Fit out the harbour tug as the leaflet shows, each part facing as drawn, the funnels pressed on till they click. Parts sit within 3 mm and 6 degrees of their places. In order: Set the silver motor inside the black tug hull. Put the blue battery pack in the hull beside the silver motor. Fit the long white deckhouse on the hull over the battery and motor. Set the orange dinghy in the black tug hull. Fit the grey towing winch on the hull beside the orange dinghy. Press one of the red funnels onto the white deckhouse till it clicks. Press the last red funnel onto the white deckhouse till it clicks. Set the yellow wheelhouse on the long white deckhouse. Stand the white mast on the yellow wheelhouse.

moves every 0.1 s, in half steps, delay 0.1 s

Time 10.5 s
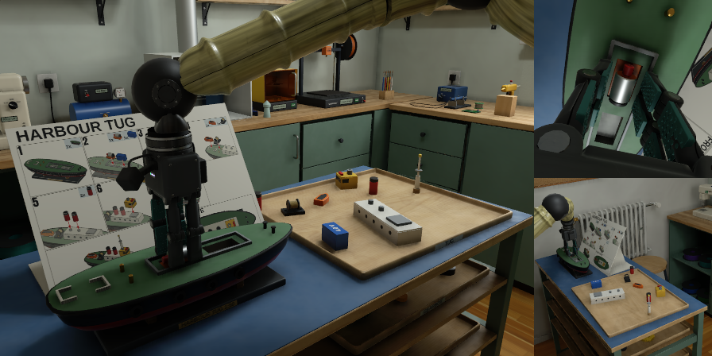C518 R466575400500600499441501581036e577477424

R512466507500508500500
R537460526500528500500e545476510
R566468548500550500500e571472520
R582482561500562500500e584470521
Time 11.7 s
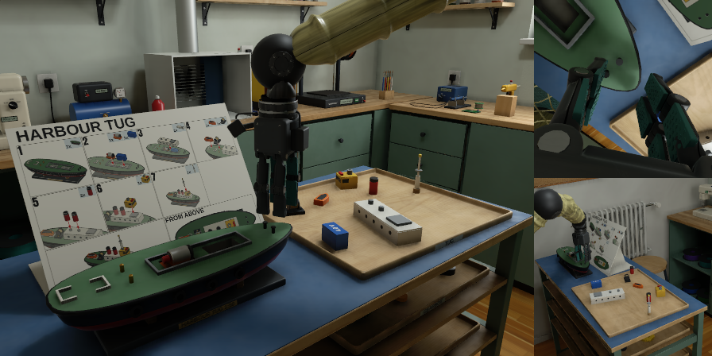C518 R507568431499600499546501589046e618463431

R585510563502566499500e570488497
R580518559501562497500e558492497
R570528552501556497500e545496499
R549540537502542499500e523502502
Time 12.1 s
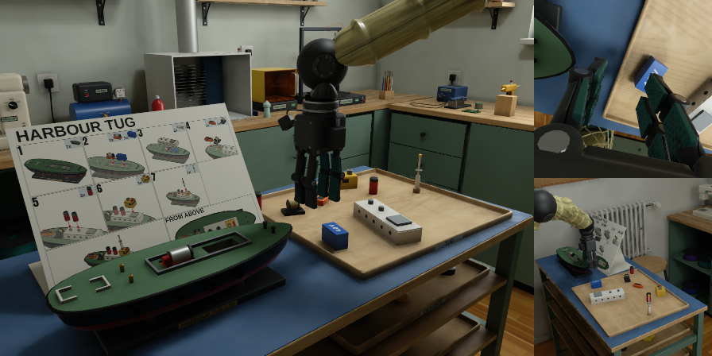C518 R526570444499600499583501556046e634461431

R530546523502526499500
R514538510
R503526501
R499512498
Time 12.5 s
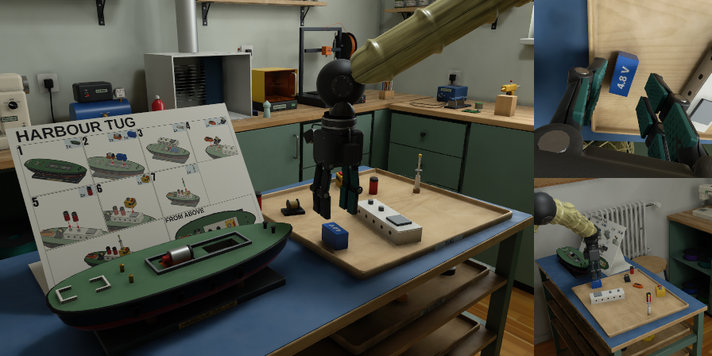C518 R534579450500600500593500537046e637462431

hold
hold
R501510497
R501522497
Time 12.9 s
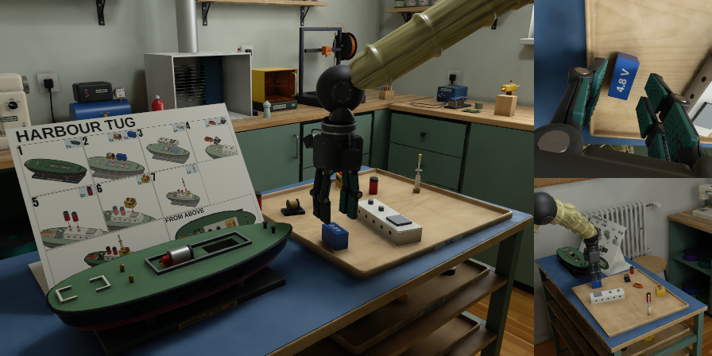C518 R534581450500600500593500537046e636463432

R501530497e489512509
R502532499500498500500e491514511
R502528499e491512508
R501520497e493508504
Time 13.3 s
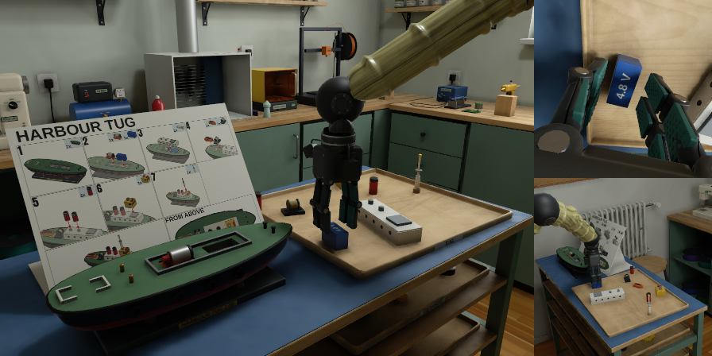C518 R534587450500600500593500538046e634464433

Re497504502
R499502498
hold
R500500500500500500460
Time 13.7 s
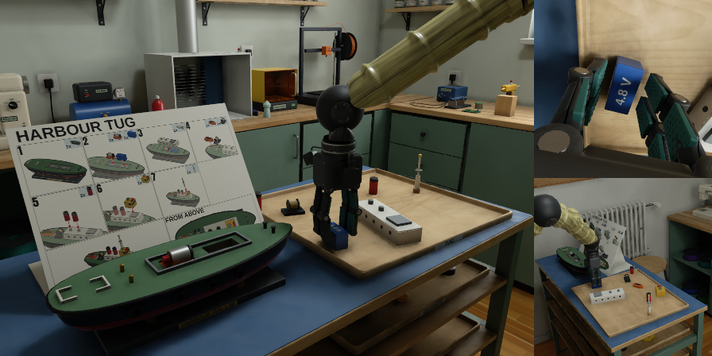C518 R534590449500600500593500538046e633466434

R500498500500500500460
R502498499500500500460
R501500497500500500490
R499500498500500500490
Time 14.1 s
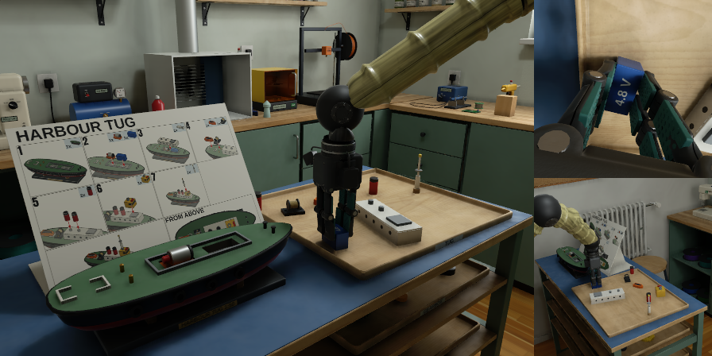C518 R534590450500600500593500538027e633466434

R499500498500500500490
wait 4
R499482498
R499462498502498499500
R494434494502492499500e518482488
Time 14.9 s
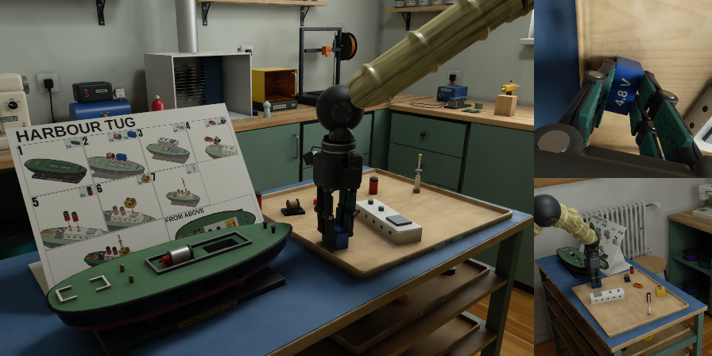C518 R534589449500600500593500538027e633465433

R484416487500482500500e521484488
R470412477500466500500e509486489
R456422467499452498500e490492492
R442440457499444498500e472498497
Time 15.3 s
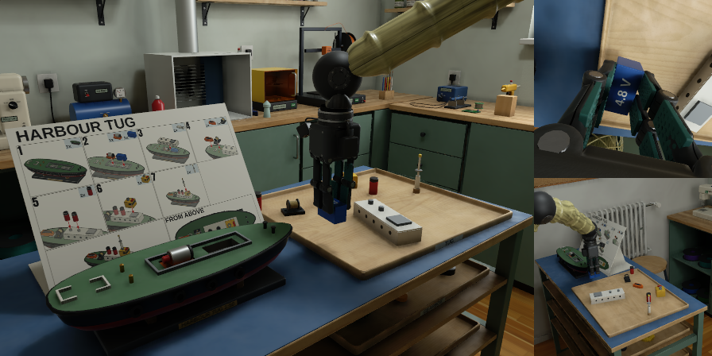C518 R530573447500600501586500551027e637461431

R436460454500438500500e460504501
R434476452500436500500e453508505
R434486452498436501500e448512506
R433494451498436501500e446514505
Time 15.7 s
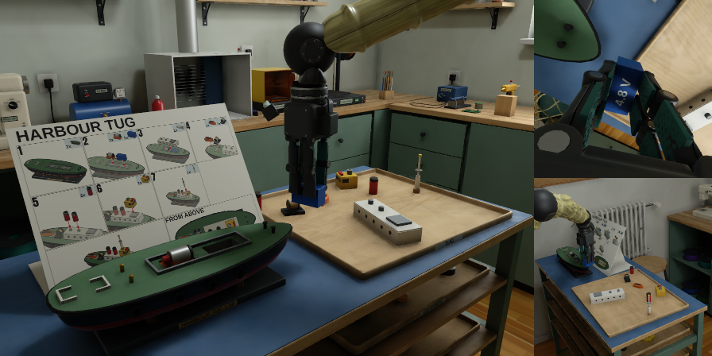C518 R517563437501600501555499584027e628462431

R433498451498436501500e443516504
R435500450498438501500e442516503
R435500450498436501500e441518501
R436502451499436503500e440520500
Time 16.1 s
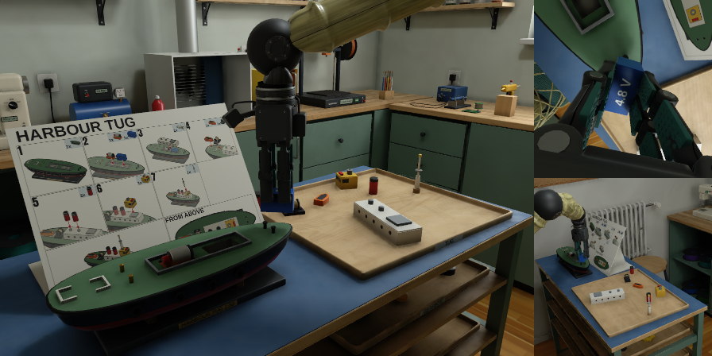C518 R502562427501600500509500600027e615465431

R433504451499436503500e438520498
R434508452500438500500e437522496
R441512455500442500500e439524495
R455518465500456500500
